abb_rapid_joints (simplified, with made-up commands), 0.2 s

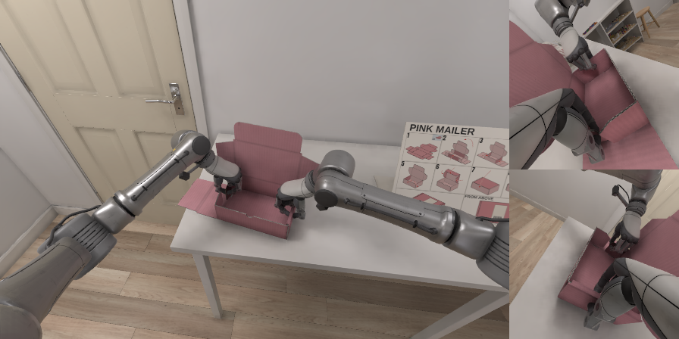R joints 53 39 -64 105 63 -59 1, 600 -37 43, -3 -9 -100, 33 94 -9, 1, tips 17 36 123, 20 57 121, 7 50 66, -11 47 60. L joints 40 32 -29 86 74 -78 -53, 675 166 32, 9 -1 -100, -5 100 -1, 0, tips 17 -34 122, 21 -48 120, 7 -51 70, -11 -47 60. Torso joints 788. Base. Camera 138 11 644, 73 10 -67, 13 -99 0
T_ROB_R: MoveAbsJ [52.7,38.8,-63.8,104.9,63.3,-59.0,0.8], v10, fine, tool0;
T_ROB_R: g_MoveTo 0.9;
T_ROB_R: Set_thumb [17.3,36.3,122.6];
T_ROB_R: Set_index [19.9,57.0,120.9];
T_ROB_R: Set_middle [6.8,49.9,65.9];
T_ROB_R: Set_ring [-11.2,46.9,60.3];
T_ROB_L: MoveAbsJ [39.8,32.3,-28.8,86.2,74.3,-77.7,-53.4], v10, fine, tool0;
T_ROB_L: g_MoveTo 0.0;
T_ROB_L: Set_thumb [16.9,-33.5,121.9];
T_ROB_L: Set_index [21.1,-47.7,120.0];
T_ROB_L: Set_middle [6.9,-51.3,70.2];
T_ROB_L: Set_ring [-11.2,-46.6,60.4];
Set_torso [788.3];
Set_base [0.0,0.0,0.0];

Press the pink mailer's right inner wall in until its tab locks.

T_ROB_R: MoveAbsJ [53.1,39.0,-64.3,103.8,67.0,-58.2,-5.5], v30, fine, tool0;
T_ROB_R: g_MoveTo 0.0;
T_ROB_R: Set_thumb [20.3,62.1,111.5];
T_ROB_R: Set_index [22.9,41.7,111.6];
T_ROB_R: Set_middle [6.8,48.3,68.3];
T_ROB_R: Set_ring [-11.0,46.7,60.8];
T_ROB_L: MoveAbsJ [35.2,33.8,-27.8,92.6,71.1,-75.8,-46.4], v150, fine, tool0;
T_ROB_L: Set_thumb [18.8,-56.6,113.2];
T_ROB_L: Set_index [24.6,-34.0,109.5];
T_ROB_L: Set_middle [6.9,-49.6,70.0];
T_ROB_L: Set_ring [-11.1,-46.9,61.1];
Set_base [-0.1,-0.1,0.0];
